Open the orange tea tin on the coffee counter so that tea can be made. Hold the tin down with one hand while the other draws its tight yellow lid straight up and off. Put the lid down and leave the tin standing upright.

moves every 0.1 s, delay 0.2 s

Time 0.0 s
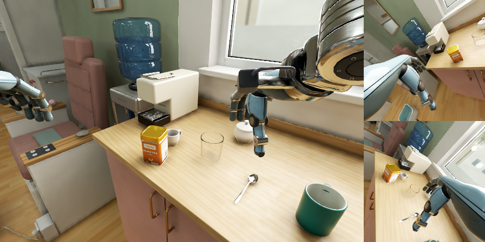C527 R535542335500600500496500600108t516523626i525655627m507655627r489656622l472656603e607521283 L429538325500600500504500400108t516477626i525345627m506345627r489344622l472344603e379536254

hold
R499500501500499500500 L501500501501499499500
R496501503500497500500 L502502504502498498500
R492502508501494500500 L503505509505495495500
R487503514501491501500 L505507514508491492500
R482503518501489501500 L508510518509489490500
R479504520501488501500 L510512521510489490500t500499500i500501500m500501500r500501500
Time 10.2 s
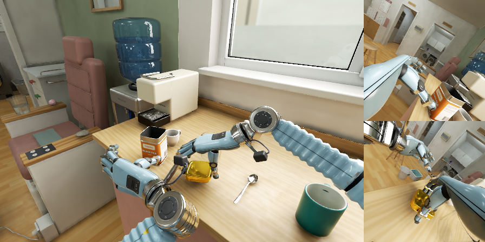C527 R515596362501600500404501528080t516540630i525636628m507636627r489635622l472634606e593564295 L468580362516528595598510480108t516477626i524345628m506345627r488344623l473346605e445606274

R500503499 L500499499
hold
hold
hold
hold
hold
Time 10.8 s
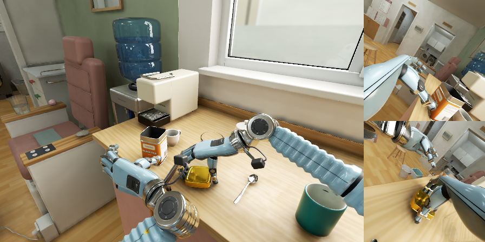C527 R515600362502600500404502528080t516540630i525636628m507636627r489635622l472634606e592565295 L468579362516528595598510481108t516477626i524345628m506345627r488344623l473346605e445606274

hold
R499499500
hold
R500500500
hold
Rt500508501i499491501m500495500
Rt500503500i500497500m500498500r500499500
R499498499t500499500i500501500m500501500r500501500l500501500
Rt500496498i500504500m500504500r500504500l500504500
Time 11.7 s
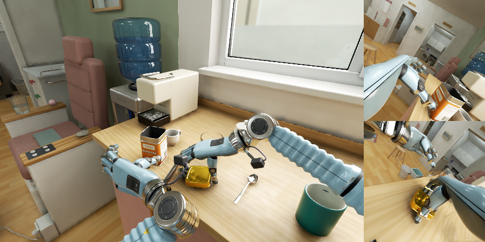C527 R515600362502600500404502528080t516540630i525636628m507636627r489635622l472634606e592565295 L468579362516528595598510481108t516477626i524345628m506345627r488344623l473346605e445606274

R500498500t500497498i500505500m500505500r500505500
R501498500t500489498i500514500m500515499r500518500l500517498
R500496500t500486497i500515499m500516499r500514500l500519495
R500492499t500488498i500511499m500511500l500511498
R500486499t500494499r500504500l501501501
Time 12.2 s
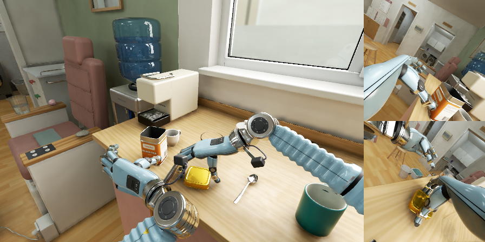C527 R515599362502600500404502528102t516530628i525649628m507649627r489650623l472649605e592565295 L468579362516528595598510481108t516477626i524345628m506345627r488344623l473346605e445606274

R502475499i500501500
R505464499l500501500
R508459498e506477503
R510461497
R511466496t500501500l500501500
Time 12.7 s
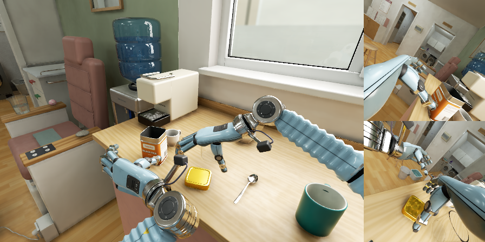C527 R517586362502600500404502528108t516522626i525656627m507656627r489656622l472654604e593560296 L468579362516527595598510481108t516477626i524345628m506345627r488344623l473346605e445606274

R511471496l500499501
R508479498l500499501
R505488499499500499500l500501500
R503495499l500501500
R501498499500500500500
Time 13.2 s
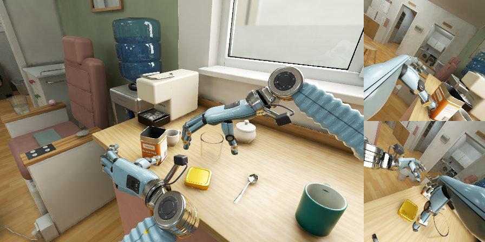C527 R522571360502600500404502528108t516523627i525656627m507656627r489656622l472655604e596551296 L468579362516527595598510481108t516477626i524345628m506345627r488344623l473346605e445606274

hold
R499500500
hold
hold
hold
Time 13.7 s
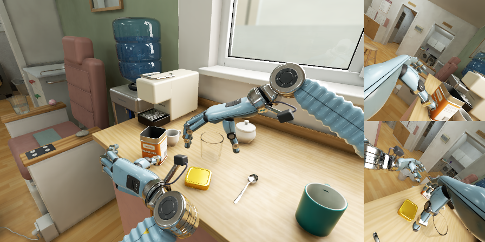C527 R522570360503600499404503528108t516523627i525656627m507656627r489656622l472655603e596550296 L468579362516528595598510481108t516477626i524345628m506345627r488344623l473346605e445606274

hold
hold
hold
hold
hold
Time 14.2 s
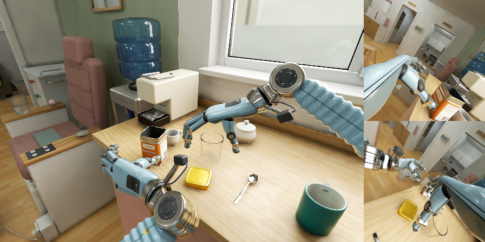C527 R522570360503600499404503528108t516523627i525656627m507656627r489656622l472655603e596550296 L468579362516528595598510481108t516477626i524345628m506345627r488344623l473346605e445606274

hold
hold
hold
hold
hold
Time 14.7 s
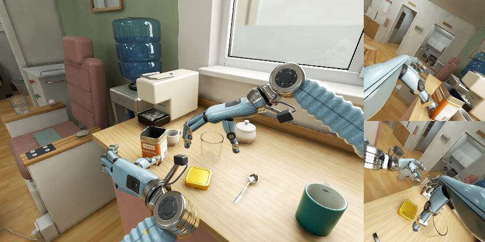C527 R522570360503600499404503528108t516523627i525656627m507656627r489656622l472655603e596550296 L468579362516528595598510481108t516477626i524345628m506345627r488344623l473346605e445606274

done
